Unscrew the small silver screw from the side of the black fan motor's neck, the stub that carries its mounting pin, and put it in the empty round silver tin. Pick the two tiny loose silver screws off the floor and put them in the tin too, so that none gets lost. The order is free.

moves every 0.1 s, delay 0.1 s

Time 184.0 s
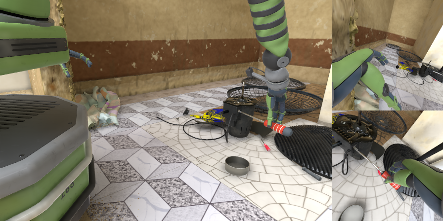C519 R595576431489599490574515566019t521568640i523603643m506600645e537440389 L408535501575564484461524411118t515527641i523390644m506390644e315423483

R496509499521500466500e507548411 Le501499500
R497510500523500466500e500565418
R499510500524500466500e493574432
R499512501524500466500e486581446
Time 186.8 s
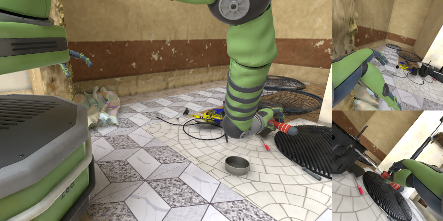C519 R600583431555578529558439555019t521568640i523603643m506600645e533482348 L408535501575564484461524411118t515527641i523390644m506390644e315423483

R495475501472499545500
R499476502475500541500
R503477504478500537500
R507477505480501533500
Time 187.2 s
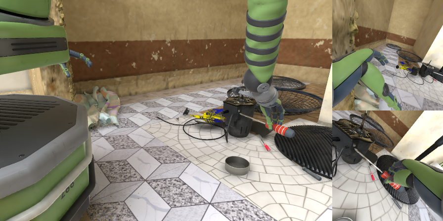C519 R595579429512599503574489566019t521568640i523603643m506600645e540451361 L408535501575564484461524411118t515527641i523390644m506390644e315423483

R510478507481501531500e484480595
R512479508481501530500e483507582
R513481508482501527500e484527562
R510485507483500523500e488542544 Le500500500
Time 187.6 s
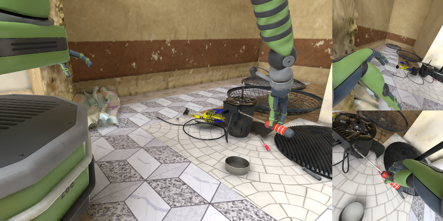C519 R595575429481597487572523565019t521568640i523603643m506600645e537442388 L408535501575564484461524411118t515527641i523390644m506390644e315423483

R506490505487500515500
R502494504
R500496502
R499497502499500501500
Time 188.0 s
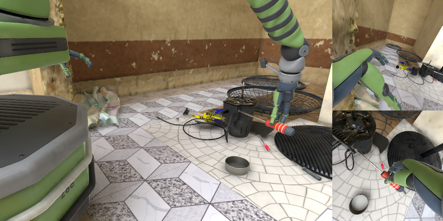C519 R597571430462588473565547560019t521568640i523603643m506600645e534452399 L407535501575564484461524411118t515527641i523390644m506390644e315423483

hold
R498499502
hold
R498498502
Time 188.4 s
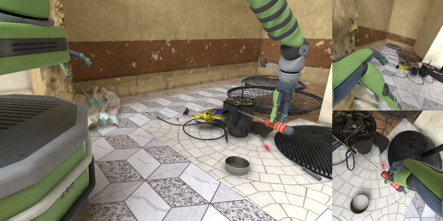C519 R597571431461588472565548560019t521568640i523603643m506600645e534453400 L407535501575564484461524411118t515527641i523390644m506390644e315423483

hold
hold
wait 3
R501498500
R502498498
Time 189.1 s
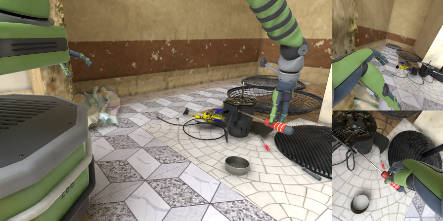C519 R596571431461588472565548559019t521568640i523603643m506600645e534453400 L408535501575564484461524411118t515527641i523390644m506390644e315423483

hold
R501499498
R500499499
R499499501
R498498502
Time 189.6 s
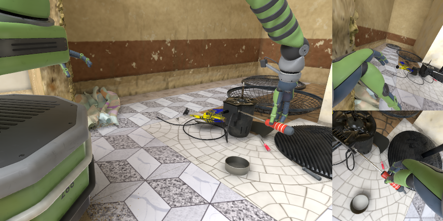C519 R597571431461588472565548560019t521568640i523603643m506600645e534453400 L407535501575564484461524411118t515527641i523390644m506390644e315423483

hold
hold
hold
hold
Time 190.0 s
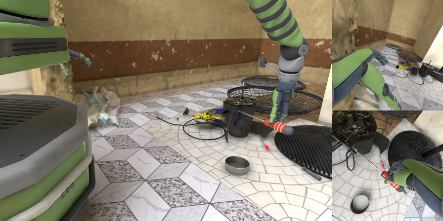C519 R596571431461588472565548559019t521568640i523603643m506600645e534453400 L408535501575564484461524411118t515527641i523390644m506390644e315423483

hold
hold
R500498499
R501498498
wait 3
R500498501
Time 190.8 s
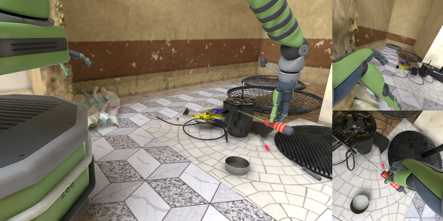C519 R597571431461588472565548560019t521568640i523603643m506600645e534453400 L407535501575564484461524411118t515527641i523390644m506390644e315423483

R499498502
hold
hold
R499498501
hold
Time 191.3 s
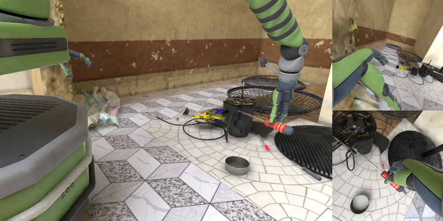C519 R596571431461588472565548560019t521568640i523603643m506600645e534453400 L408535501575564484461524411118t515527641i523390644m506390644e315423483

hold
hold
R500498499
R501499498
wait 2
R500498499
R499498500
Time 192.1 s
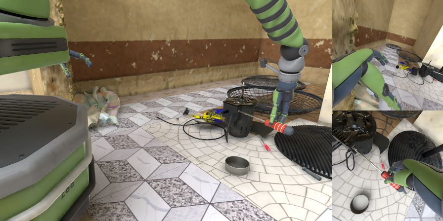C519 R597571431461588472565548560019t521568640i523603643m506600645e534453400 L407535501575564484461524411118t515527641i523390644m506390644e315423483

R499498501
R499498502
R499498502
hold
hold
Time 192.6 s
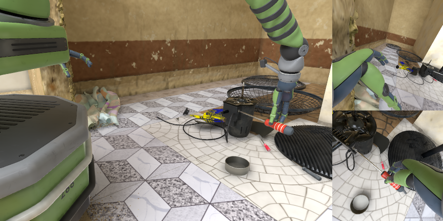C519 R596571431461588472565548560019t521568640i523603643m506600645e534453400 L408535501575564484461524411118t515527641i523390644m506390644e315423483

R499498501
hold
hold
R500498499
R501498498
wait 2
R500498500
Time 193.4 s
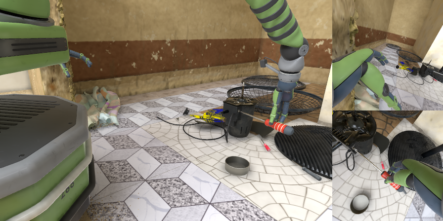C519 R597571431461588472565548560019t521568640i523603643m506600645e534453400 L407535501575564484461524411118t515527641i523390644m506390644e315423483

hold
R499498502
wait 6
R500498499
R501498498
hold
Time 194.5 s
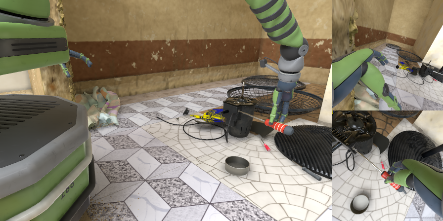C519 R596571431461588472565548559019t521568640i523603643m506600645e534453400 L408535501575564484461524411118t515527641i523390644m506390644e315423483

hold
R500499499
R499499500
R499499501
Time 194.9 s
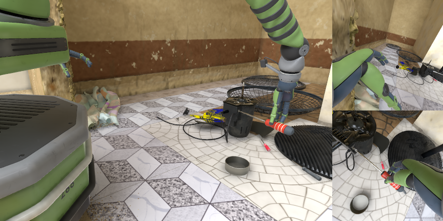C519 R597571431461588472565548560019t521568640i523603643m506600645e534453400 L407535501575564484461524411118t515527641i523390644m506390644e315423483

R498498502
hold
hold
hold
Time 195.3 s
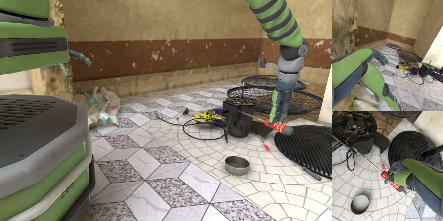C519 R596571431461588472565548560019t521568640i523603643m506600645e534453400 L408535501575564484461524411118t515527641i523390644m506390644e315423483

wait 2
R499498501501500499500
R498499501501500498500
R497500501503500495500
R496501499505500491500
R495502498509500486500
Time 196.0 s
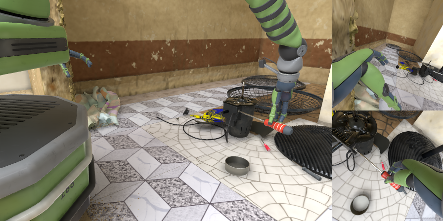C519 R596571432462588473565547560019t521568640i523603643m506600645e534451400 L408535501575564484461524411118t515527641i523390644m506390644e315423483

R493504496512500481500
R492507495516500476500
R491509495518500472500
R491510495519500469500
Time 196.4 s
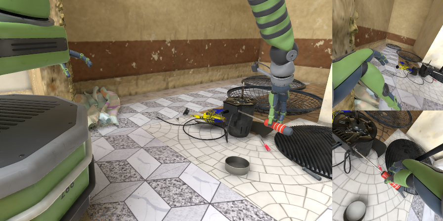C519 R596573431475595481571531563019t521568640i523603643m506600645e535442394 L408535501575564484461524411118t515527641i523390644m506390644e315423483

R493510496520500467500
R495510498521500466500
R497510499522500466500
R499510500523500466500
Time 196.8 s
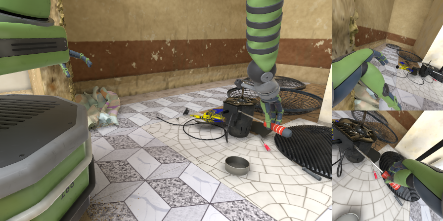C519 R594579431510599502575491566019t521568640i523603643m506600645e540447368 L407535501575564484461524411118t515527641i523390644m506390644e315423483

R500511501524499466500
R501513502524499466500
R501514502523499466500
R502515502522500466500
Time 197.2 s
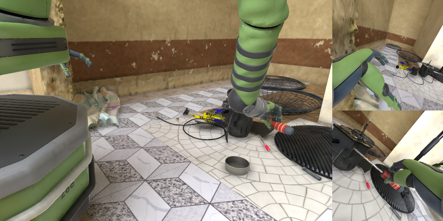C519 R597582432544587523564451559019t521568640i523603643m506600645e537469350 L408535501575564484461524411118t515527641i523390644m506390644e315423483

R502516503522500466500
R502516503520500468500
R503514503519499470500
R503511504516499474500
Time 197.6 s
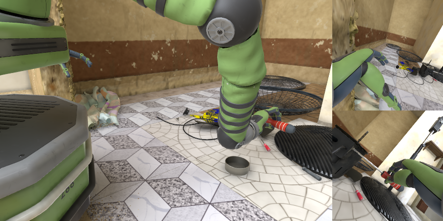C519 R600585434570559540542421545019t521567640i524602643m506600645e528494350 L408535501575564484461524411118t515527641i523390644m506390644e315423483

R503509504514499478500
R501505503510500485500
R499502501505500492500
R498497500498500503500
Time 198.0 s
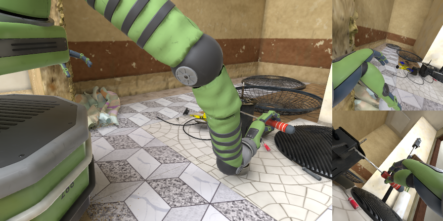C519 R602587435581536547522408532019t521568640i523603643m506600645e518512362 L408535501575564484461524411118t515527641i523390644m506390644e315423483

R497494498493500511500
R497493497492500512500
R498494496493500509500
R499497495
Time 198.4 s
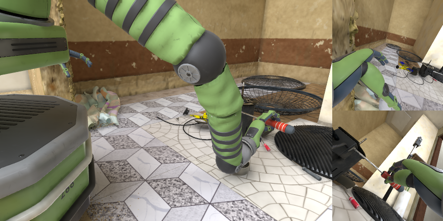C519 R601586435579540546525409534019t521567640i523603643m506600645e521508358 L407535501575564484461524411118t515527641i523390644m506390644e315423483

R502497495
R502497495499500502500
R501495496497500505500
R499492496492500514500e516467478
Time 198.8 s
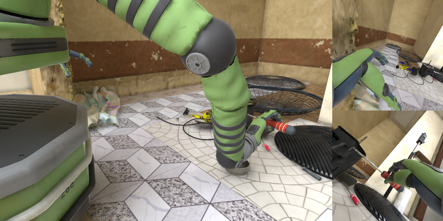C519 R601586433577545545529412537019t521567640i523603643m506600645e523504355 L407535501575564484461524411118t515527641i523390644m506390644e315423483

R496487496485500523500e525444470
R496481496479500533500
R494477497474499540500
R493476498472499544500
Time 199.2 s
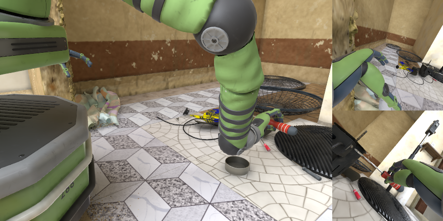C519 R601585432570559539542421545019t521567640i523603643m506600645e529491348 L408535501575564484461524411118t515527641i523390644m506390644e315423483

R493475499471498546500
R495476501472499545500
R499477501475500541500
R502478503479501536500
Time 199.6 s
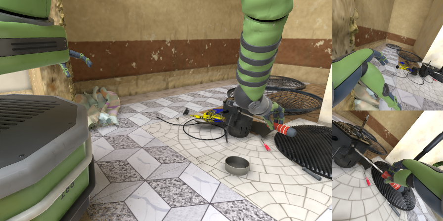C519 R598582430535592517568463563019t521567640i523603643m506600645e539459354 L408535501575564484461524411118t515527641i523390644m506390644e315423483

R506478504481501531500
R509479507482501529500
R512479508482501529500e482497588
R513480508482501527500e484521572
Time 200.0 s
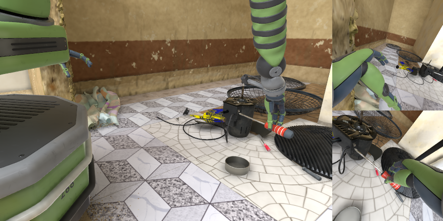C519 R595577429492599492574511566019t521568640i523603643m506600645e538442380 L408535501575564484461524411118t515527641i523390644m506390644e315423483

R512483507483500524500e486538550 Le500501500
R507488505486500518500e491541532
R503492504490500511500e495531517
Re497517509
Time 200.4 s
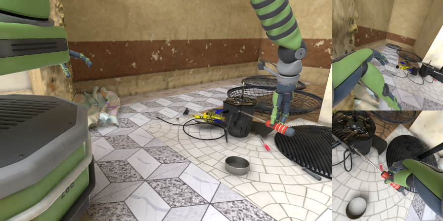C519 R597572430465591476567541562019t521568640i523603643m506600645e534449398 L408535501575564484461524411118t515527641i523390644m506390644e315423483

R499499501
R499498501
R499497502
R498498502
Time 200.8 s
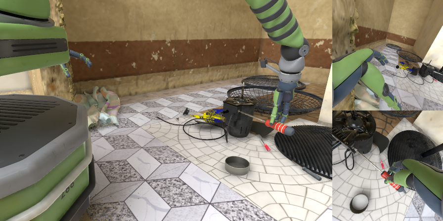C519 R597571430461588472565548559019t521568640i523603643m506600645e534453400 L407535501575564484461524411118t515527641i523390644m506390644e315423483

R498499502
R498499502
hold
hold
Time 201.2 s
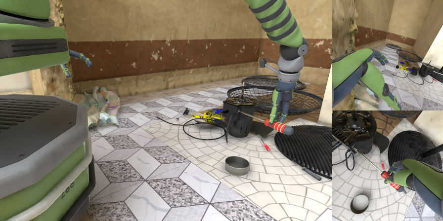C519 R596571431461588472565548559019t521568640i523603643m506600645e533453401 L408535501575564484461524411118t515527641i523390644m506390644e315423483

R500498501
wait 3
R500498499
R501498498
R501498497
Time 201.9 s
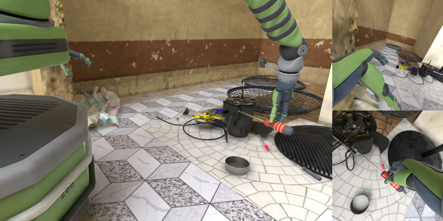C519 R596571431461588472565548559019t521568640i523603643m506600645e533453401 L408535501575564484461524411118t515527641i523390644m506390644e315423483

hold
R500498499
R499498501
R498498502
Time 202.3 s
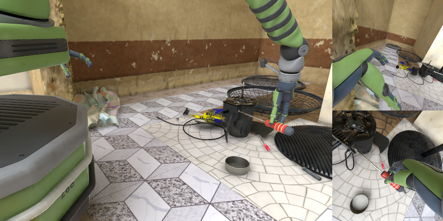C519 R597571431461588472565548559019t521568640i523603643m506600645e533453401 L407535501575564484461524411118t515527641i523390644m506390644e315423483

R498498503
hold
hold
hold
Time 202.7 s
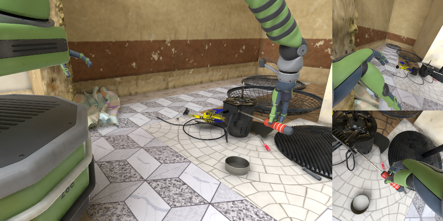C519 R596571431461588472565548559019t521568640i523603643m506600645e533452401 L408535501575564484461524411118t515527641i523390644m506390644e315423483

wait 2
R499498500501500499500
R498499501502500498500
R497499500504500495500
R496500499506500492500
R495502498509500487500
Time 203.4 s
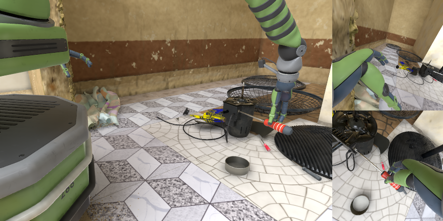C519 R596571432463589473566546560019t521568640i523603643m506600645e533451401 L408535501575564484461524411118t515527641i523390644m506390644e315423483

R493505497512500482500
R492507496515500477500
R491509495517500473500
R491510495518500470500e517506418
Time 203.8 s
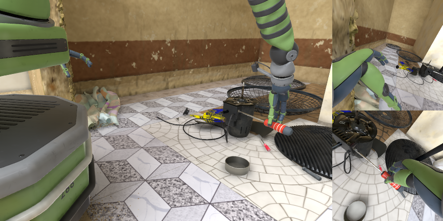C519 R595573431475595481571531563019t521568640i523603643m506600645e535442394 L408535501575564484461524411118t515527641i523390644m506390644e315423483

R493510496520500467500e514526410
R495510498521500466500e508546412 Le501501501
R497510499523500466500
R499510500523500466500
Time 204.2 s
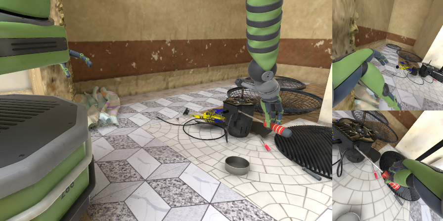C519 R594579431510600501575492566019t521568640i523603643m506600645e540445370 L407535501575564484461524411118t515527641i523390644m506390644e315423483

R500511501523499466500
R501513502523499465500
R501515502523499465500
R501516502523500466500
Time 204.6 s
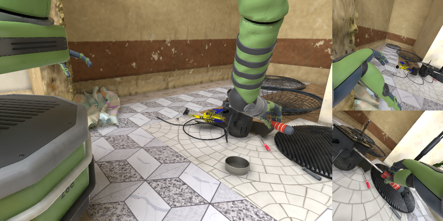C519 R596581432539590520567457561019t521568640i523603643m506600645e537467352 L408535501575564484461524411118t515527641i523390644m506390644e315423483

R502516502522500467500
R502515503521499469500
R503514504519499470500
R503512504517499474500
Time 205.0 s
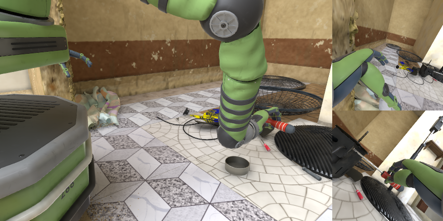C519 R599585434569560540542421545019t521567640i524602643m506600645e529492352 L408535501575564484461524411118t515527641i523390644m506390644e315423483

R503510504514500477500
R501506503510500484500
R499502501505500491500
R498497500499500502500
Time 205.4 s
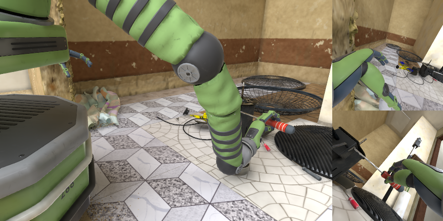C519 R602587435580536547522408533019t521568640i523603643m506600645e518511364 L408535501575564484461524411118t515527641i523390644m506390644e315423483

R497494499493500510500
R497493498492500512500
R497494496493500509500e518474475
R499496495
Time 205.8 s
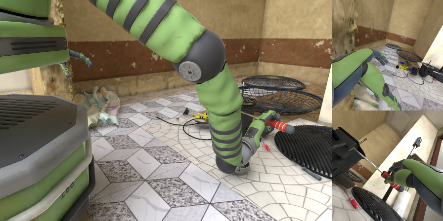C519 R601587435580537547523408533019t521567640i523603643m506600645e521507360 L408535501575564484461524411118t515527641i523390644m506390644e315423483

R501498495498500503500
R503497495498500502500
R502496496497500504500
R499492496492500512500
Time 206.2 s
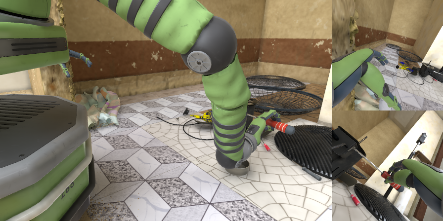C519 R601586434577544545529412537019t521568640i523603643m506600645e524504356 L407535501575564484461524411118t515527641i523390644m506390644e315423483

R496487496486500522500
R495481496479500533500
R494477496474499541500
R493475497471499546500
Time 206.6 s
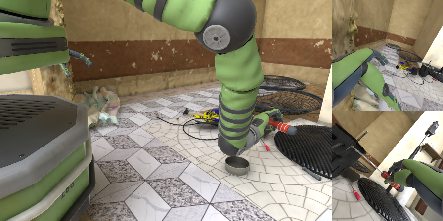C519 R601585432571558540541420544019t521568640i523603643m506600645e530490350 L408535501575564484461524411118t515527641i523390644m506390644e315423483

R494475498470499548500
R495475500471499547500
R499475502474500543500
R502476504477500538500
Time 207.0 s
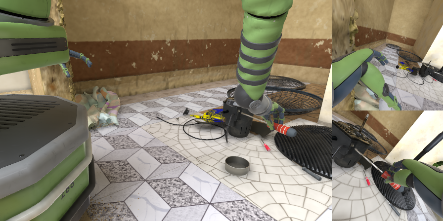C519 R597581429528595513571470564019t521568640i523603643m506600645e539458356 L408535501575564484461524411118t515527641i523390644m506390644e315423483

R507476506480501534500
R510477507480501532500e484482593
R512479508481501530500e483508580
R512482508482501526500e486529561
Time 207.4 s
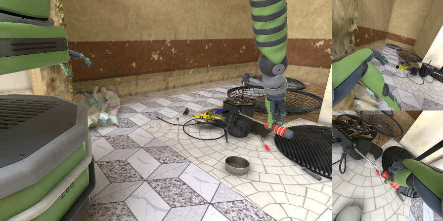C519 R595577429488599491573515566019t521568640i523603643m506600645e538441383 L408535501575564484461524411118t515527641i523390644m506390644e315423483

R509486506484500522500
R505490505488500515500
R502493503
R500496503
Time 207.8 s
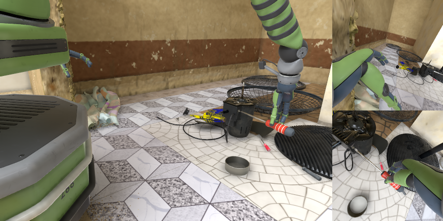C519 R597572430464590475566544561019t521568640i523603643m506600645e534450398 L408535501575564484461524411118t515527641i523390644m506390644e315423483

hold
R499498502
hold
R498499502
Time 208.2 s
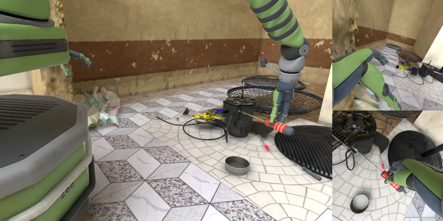C519 R596571431461588472565548560019t521568640i523603643m506600645e534453400 L407535501575564484461524411118t515527641i523390644m506390644e315423483

hold
hold
R499498501
hold
hold
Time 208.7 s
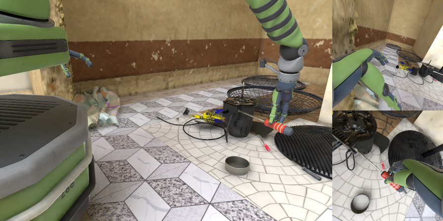C519 R596571431461588472565548559019t521568640i523603643m506600645e534453400 L408535501575564484461524411118t515527641i523390644m506390644e315423483

hold
R501498499
R501499498
hold
R501499498
R500498499
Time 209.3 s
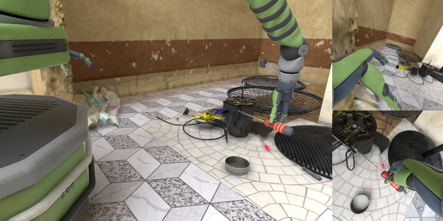C519 R596571431461588472565548560019t521568640i523603643m506600645e534453400 L407535501575564484461524411118t515527641i523390644m506390644e315423483

R499498501
hold
R498498502
hold
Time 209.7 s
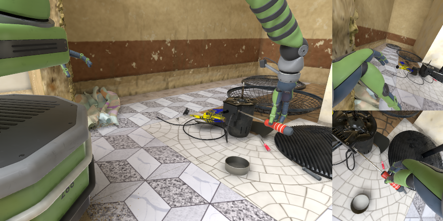C519 R596571431461588472565548560019t521568640i523603643m506600645e534453400 L408535501575564484461524411118t515527641i523390644m506390644e315423483

hold
hold
hold
R500498501
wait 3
R500498499
R501498498
hold
